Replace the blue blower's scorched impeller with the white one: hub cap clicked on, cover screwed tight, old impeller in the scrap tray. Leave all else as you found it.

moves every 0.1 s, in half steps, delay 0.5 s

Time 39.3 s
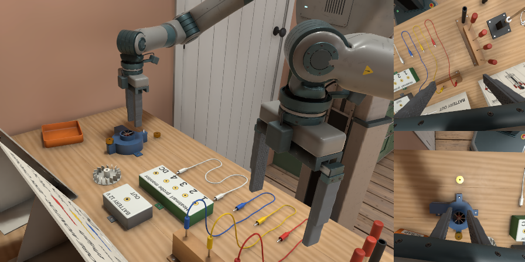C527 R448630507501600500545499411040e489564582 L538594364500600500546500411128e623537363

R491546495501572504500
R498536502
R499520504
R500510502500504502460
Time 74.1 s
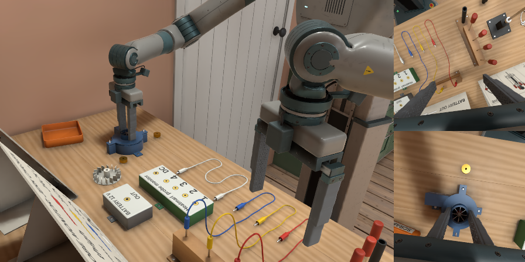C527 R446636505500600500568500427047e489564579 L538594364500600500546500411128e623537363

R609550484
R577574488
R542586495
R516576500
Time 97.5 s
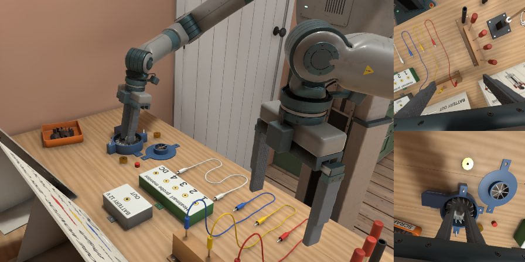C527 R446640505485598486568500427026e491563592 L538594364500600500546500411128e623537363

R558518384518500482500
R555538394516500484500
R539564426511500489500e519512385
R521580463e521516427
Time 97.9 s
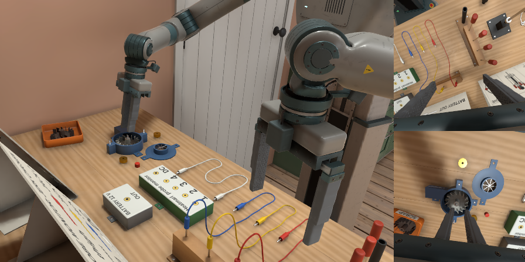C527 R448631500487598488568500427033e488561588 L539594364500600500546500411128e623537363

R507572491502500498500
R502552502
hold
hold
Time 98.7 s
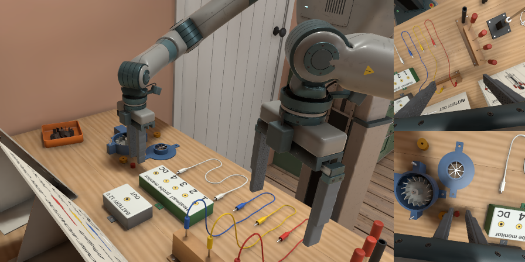C527 R459645476501600500568500427032e491565555 L539594364500600500546500411128e623537363

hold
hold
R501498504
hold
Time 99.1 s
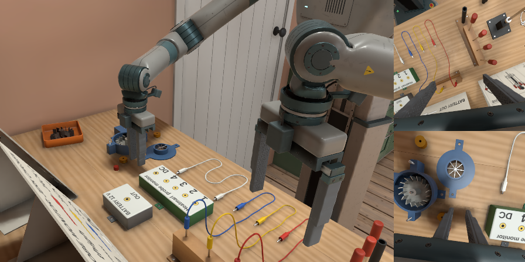C527 R459646476500600500568500427032e491565555 L539594364500600500546500411128e623537363

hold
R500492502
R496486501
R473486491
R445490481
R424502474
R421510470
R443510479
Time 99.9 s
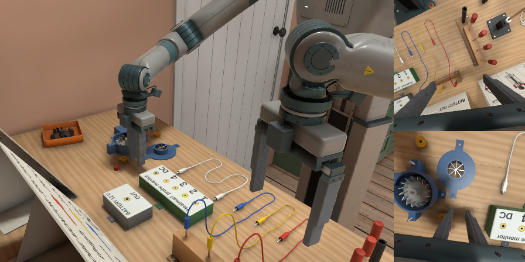C527 R459645476500600500568500427032e491565555 L539594364500600500546500411128e623537363

R470504490
hold
hold
hold
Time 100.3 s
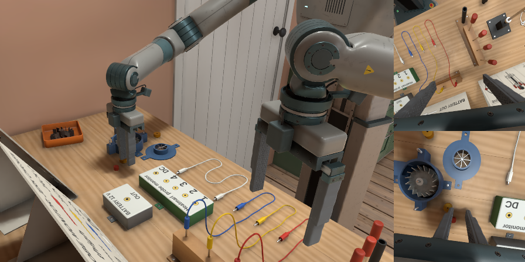C527 R450645473501600500568500427032e490562549 L539594364500600500546500411128e623537363

hold
R498500502
R496504501
R496508502
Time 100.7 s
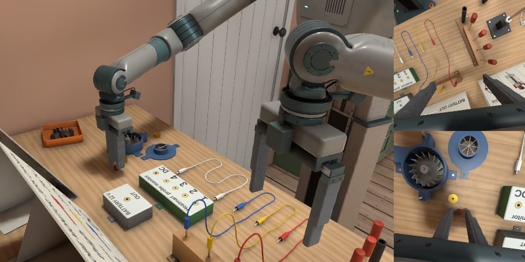C527 R444646471500600500568500427032e490559541 L539594364500600500546500411128e623537363

R498514502
R500516502
R501516504
R501510504
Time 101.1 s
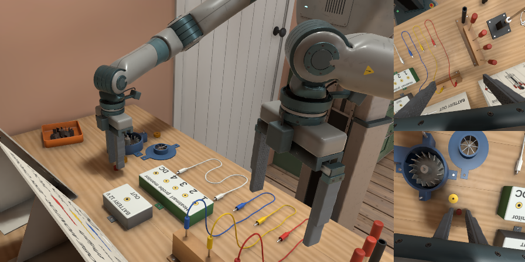C527 R444646471500600500568500427032e490559541 L539594364500600500546500411128e623537363

hold
hold
hold
R502498502500500500468
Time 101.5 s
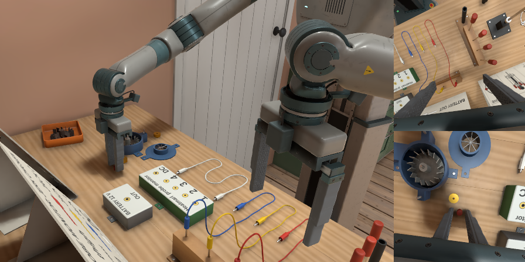C527 R444649471500600500568500427032e491559539 L539594364500600500546500411128e623537363

hold
hold
hold
hold
hold
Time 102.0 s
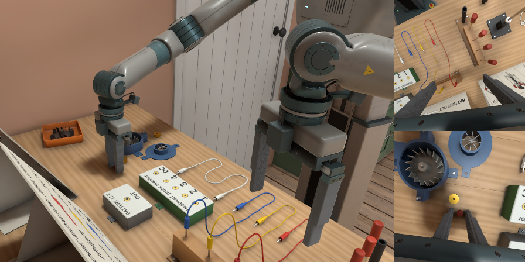C527 R443650471500600500568500427032e491559539 L539594364500600500546500411128e623537363

R502472504
R502446504
R501424504
R501418510
R504426534
R504438564e474490580
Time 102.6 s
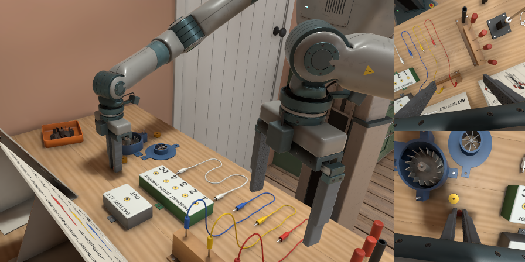C527 R444650471500600500568500427015e491559539 L539594364500600500546500411128e623537363

R508456590e477498602
R508468606e482500609
R508482612
R508492612
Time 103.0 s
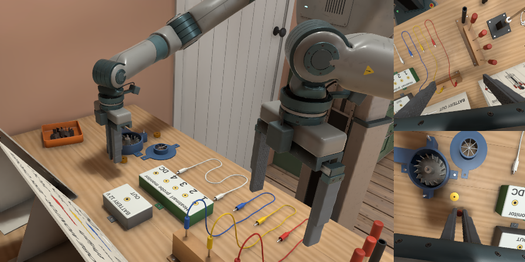C527 R444640471500600500568500427015e488557543 L539594364500600500546500411128e623537363

R508508610
R507520602500500500500
R507530574
R505530542
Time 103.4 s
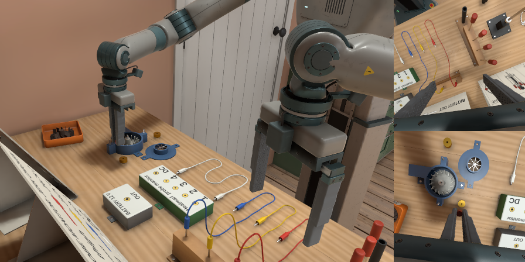C527 R444632483499600500568500427015e484557559 L539594364500600500546500411128e623537363

R502528514
R501524506
R502516502
hold
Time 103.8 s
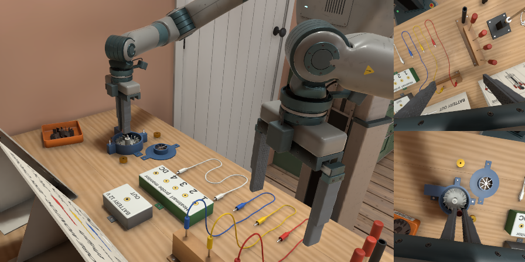C527 R445632500500600500568500427015e485558576 L539594364500600500546500411128e623537363

hold
hold
hold
hold
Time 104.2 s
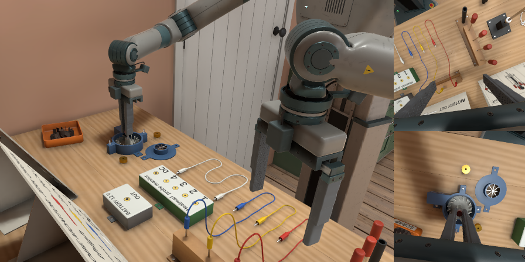C527 R446638505500600500568500427015e486560580 L539594364500600500546500411128e623537363

R500500500
R500504500
R500508500
R500510502
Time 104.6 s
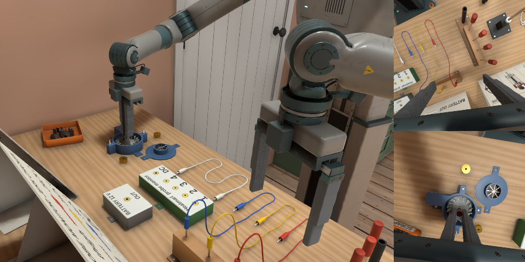C527 R446638505500600500568500427015e487561580 L539594364500600500546500411128e623537363

R500512502
R502512502
R500508502
R500504502
hold
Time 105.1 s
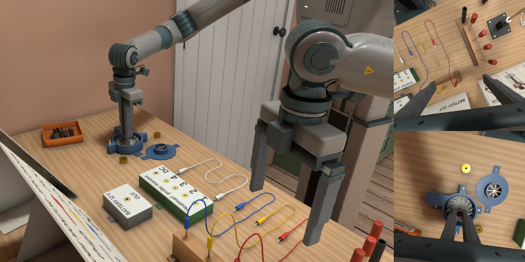C527 R446639505500600500568500427015e487561580 L539594364500600500546500411128e623537363

hold
R500506502
R500512502
R500516502
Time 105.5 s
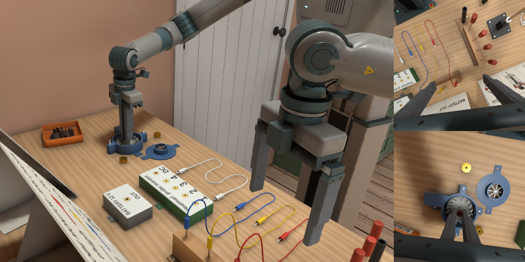C527 R446641505500600500568500427015e487562579 L539594364500600500546500411128e623537363

R500518502
R500518502
R500516502
R500508502
R500500502
R500496502
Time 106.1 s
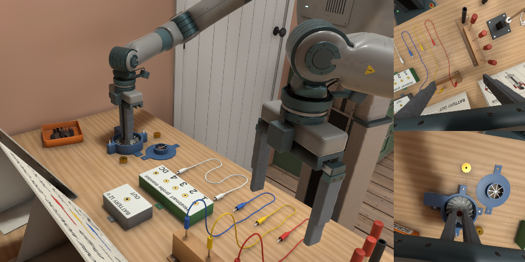C527 R446641505500600500568500427015e487562579 L539594364500600500546500411128e623537363

R500494502
hold
hold
hold
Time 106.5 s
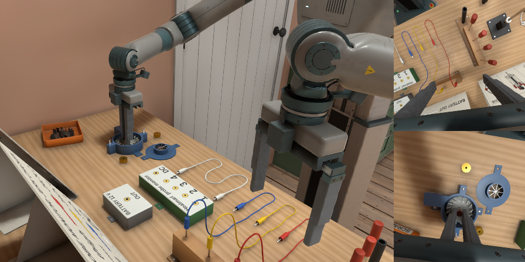C527 R446641505500600500568500427015e487562579 L539594364500600500546500411128e623537363

hold
R500494502500500500515
hold
hold
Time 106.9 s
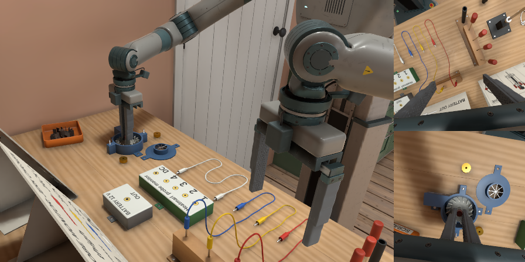C527 R446641505500600500568500427015e487562579 L539594364500600500546500411128e623537363

hold
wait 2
R502496504
R502476502
R508452501
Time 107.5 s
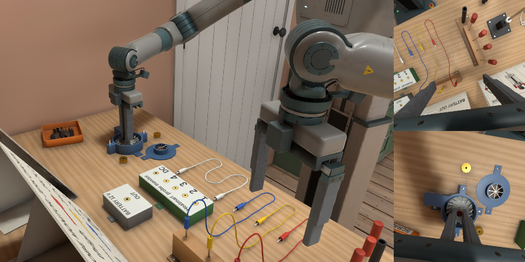C527 R446641505500600500568500427015e487562579 L538594364500600500546500411128e623537363

R538444495
R575452490500500500540e501498520
R605476486e510512519
R619496485500500500500
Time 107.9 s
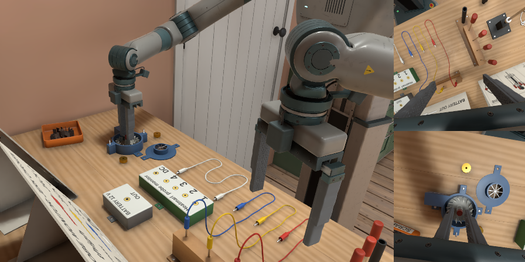C527 R446640505500600500568500427030e487561579 L539594364500600500546500411128e623537363

R621520482
R613540483
R579550488
R546552494
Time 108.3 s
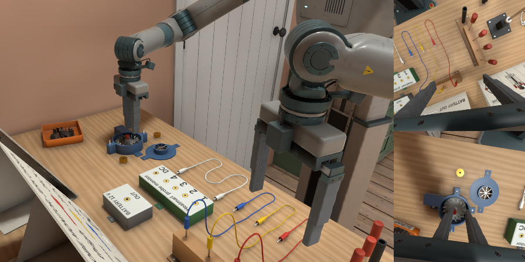C527 R455632504499600500568500427063e487561583 L539594364500600500546500411128e623537363

R516544500
R504532503
R502518502
hold
